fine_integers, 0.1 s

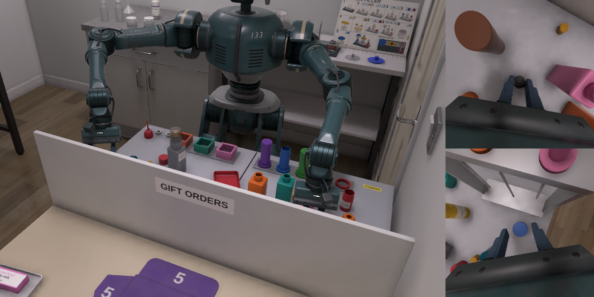R 588 -320 51, 35 14 -93, 36 -93 0, 48. L 676 325 38, 21 1 -98, 2 -100 0, 23. Base. Camera 1479 262 795, -81 -18 -56, -24 97 3
58771,-32006,5069,-29648,-5474,-5781,4811,67557,32540,3789,-31202,-278,-3303,2308,0,0,0

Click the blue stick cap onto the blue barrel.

58745,-31995,5102,-29650,-5474,-5788,4811,65025,32815,7489,-31213,-287,-3280,1457,5,5,2
